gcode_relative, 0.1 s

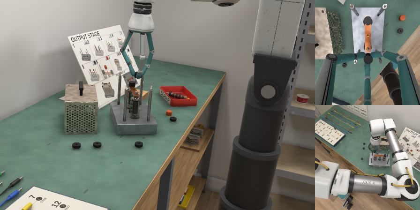R 430 -231 202, 0 0 -100, -100 -3 0, 17, tips 0 -12 198, 12 9 199, -15 9 199. Base. Camera 8 906 560, 27 -89 -36, -94 -32 9

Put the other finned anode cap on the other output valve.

G91 G1 X1.3 Y-1.5 Z-10.6 A0.0 B0.0 C0.0 S1.9
